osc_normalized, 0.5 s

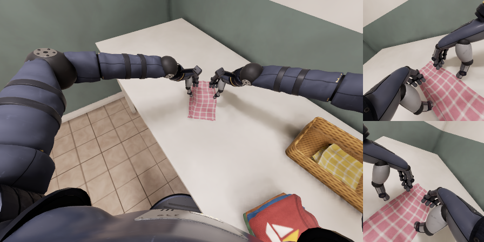R 642 -70 63, -2 28 -96, 96 26 5, 52, tips 15 13 124, 21 80 125, 4 80 125, -12 81 121, -27 83 109. L 640 26 64, -2 -27 -96, -97 26 -5, 52, tips 15 -13 124, 21 -80 125, 4 -80 125, -13 -80 121, -28 -82 109. Base. Head 8 56. Camera 121 10 555, 55 8 -83, 14 -99 0

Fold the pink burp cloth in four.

[0.036, 0.027, -0.130, 0.000, 0.000, 0.000, -0.09, 0.000, 0.000, 0.000, 0.000, 0.000, 0.000, 0.000, 0.000, 0.000, 0.000, 0.000, 0.000, 0.000, 0.000, 0.000, 0.030, -0.040, -0.134, -0.011, 0.005, -0.004, -0.08, 0.000, 0.000, 0.000, 0.000, 0.000, 0.000, 0.000, 0.000, 0.000, 0.000, 0.000, 0.000, 0.000, 0.000, 0.000, 0.000, 0.000, 0.000, 0.000, 0.000]
